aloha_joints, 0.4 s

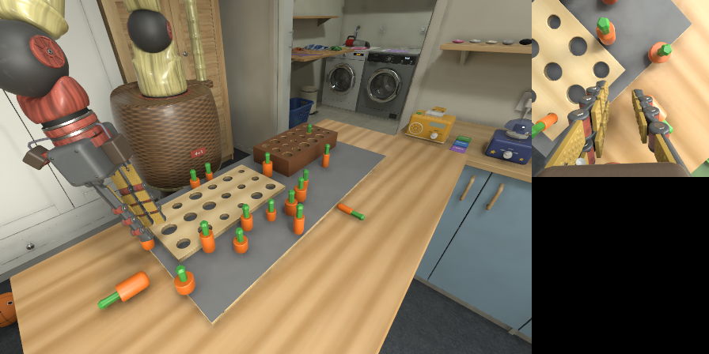R joints 36 13 55 69 20 43 -102, 553 -297 114, 16 17 -97, 78 -62 1, 29. Torso joints 265. Camera 933 -354 419, -61 57 -55, 69 72 -2
[0.627, 0.228, 0.953, 1.210, 0.351, 0.752, -1.784, 0.22, 0.265]

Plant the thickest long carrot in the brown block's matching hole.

[0.733, 0.450, 0.855, 0.990, 0.404, 0.994, -2.162, 0.22, 0.265]
